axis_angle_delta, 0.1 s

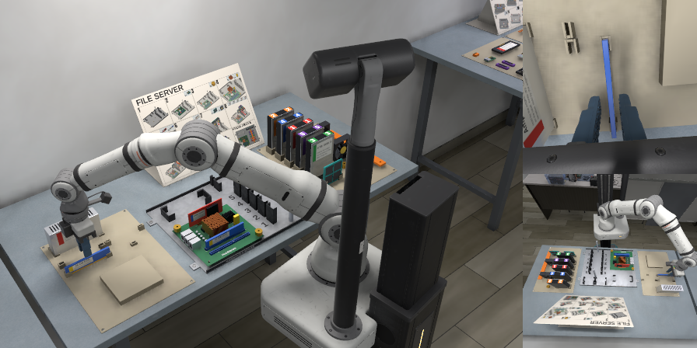R 599 434 62, 0 0 -100, -99 12 0, 20. Base. Camera -610 945 1208, 57 -57 -59, -71 -70 -1

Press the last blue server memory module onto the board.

position: 0.0 0.0 -0.1; rotation: 0.95 -0.32 -0.06 0.1
base: 0.0 0.0 0.0
